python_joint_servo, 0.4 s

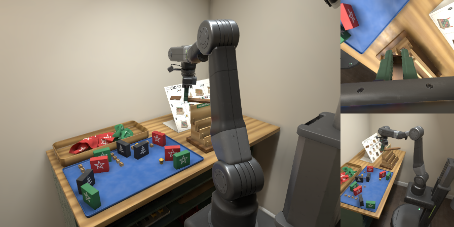R joints 18 28 67 2 79 -67, 552 -218 278, 11 0 -99, 75 -66 8, 14. Torso joints 403. Base. Camera -268 495 618, 75 -56 -36, -60 -80 -2
arm.servo_j([0.311, 0.489, 1.176, 0.038, 1.374, -1.173])
arm.gripper.move(0.014)
torso.move(0.403)
base.move(0.000, 0.000, 0.000)

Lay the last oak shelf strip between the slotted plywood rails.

arm.servo_j([0.484, 0.420, 1.460, 0.149, 1.173, -1.935])
arm.gripper.move(0.000)
